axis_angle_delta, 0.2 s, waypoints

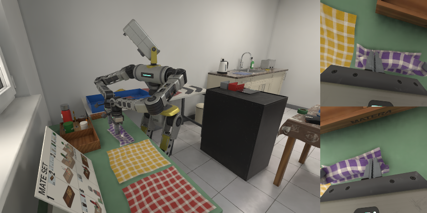R 318 -206 77, 8 -3 -100, -34 -94 0, 2. L 376 -44 76, 9 -3 -100, -34 -94 0, 2. Base. Camera 902 746 592, -73 -58 -35, -62 78 -1

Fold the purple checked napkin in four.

right position: 1.5 -0.6 -1.6; rotation: -0.26 -0.97 0.00 3.4; gripper: 0.0
left position: 1.6 -0.5 -1.6; rotation: -0.39 -0.92 0.00 3.2; gripper: 0.0
